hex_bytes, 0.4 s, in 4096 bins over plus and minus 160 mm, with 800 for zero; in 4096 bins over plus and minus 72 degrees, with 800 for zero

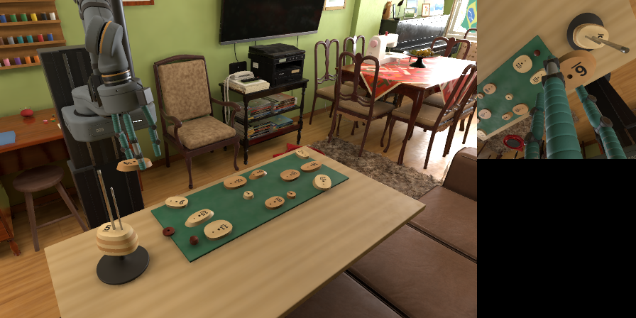R -252 392 706, 14 99 -5, -73 8 -68, 68. Base. Camera 1526, 0 49 87, 100 1 0

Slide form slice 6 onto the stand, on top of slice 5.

826B1160587A81CBC889E800800800
